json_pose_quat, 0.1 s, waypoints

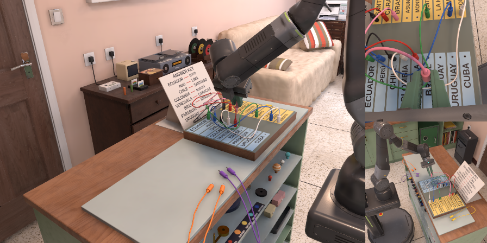R 481 -69 176, 9 -56 -82, -100 -6 -7, 12. Base. Camera 37 799 562, 56 -71 -43, -80 -60 -4
{"arm": {"position": [0.481, -0.069, 0.176], "rotation": [0.180, 0.687, -0.663, 0.238], "gripper": 0.012}, "base": [0.000, 0.000, 0.000]}

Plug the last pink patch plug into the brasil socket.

{"arm": {"position": [0.467, -0.117, 0.126], "rotation": [0.270, 0.653, -0.654, 0.271], "gripper": 0.000}}
